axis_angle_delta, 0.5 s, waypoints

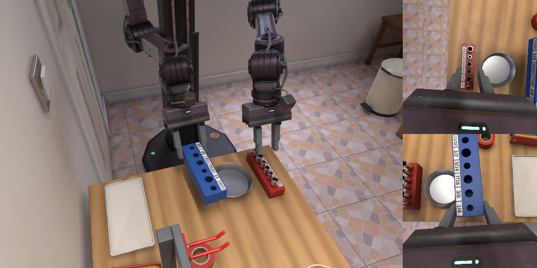R 574 -207 91, 51 -4 -86, -2 -100 3, 54. L 655 -33 110, 34 -4 -94, -12 -99 0, 34. Camera 1097 -407 671, -67 29 -68, 39 92 0

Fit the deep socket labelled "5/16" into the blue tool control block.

right position: 0.0 0.0 0.1; rotation: -0.04 -1.00 -0.03 0.4; gripper: 4.4
left position: 0.0 0.1 -6.3; rotation: 0.04 0.10 0.99 1.8; gripper: 3.4
